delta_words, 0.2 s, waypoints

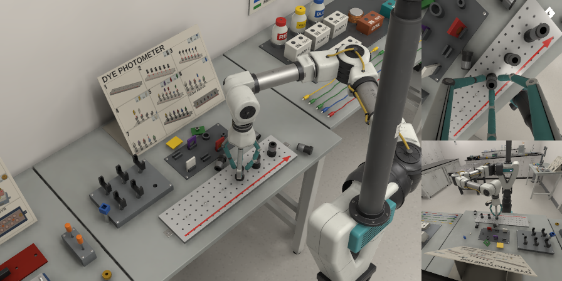R 89 1351 1081, 1 100 0, 80 -1 -60, 33, tips 0 -23 199, 20 11 199, -20 12 199. Base. Camera 1406, 0 75 67, 100 0 0

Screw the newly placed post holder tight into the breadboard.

R right 0 ccw 38 open 1t500500500i500500500m500500500
